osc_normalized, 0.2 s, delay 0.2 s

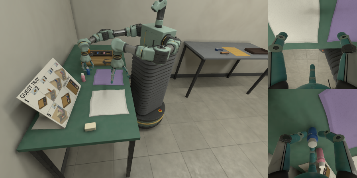R 623 -257 58, 0 0 -100, 0 100 0, 38, tips 0 -26 147, 24 14 147, -24 14 147. L 524 133 169, 0 0 -100, 0 -100 0, 142, tips 0 82 147, 71 -41 147, -71 -41 147. Base. Camera 935 829 715, -50 -59 -64, -80 59 7

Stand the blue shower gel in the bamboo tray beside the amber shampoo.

[0.000, 0.000, 0.000, 0.000, 0.000, 0.000, 0.80, 0.000, 0.019, 0.000, -0.014, -0.011, 0.000, 0.014, -0.010, 0.000, 0.000, 0.000, 0.000, 0.000, 0.000, 0.000, -1.00, 0.000, 0.000, 0.000, 0.000, 0.000, 0.000, 0.000, 0.000, 0.000, 0.000, 0.000, 0.000]
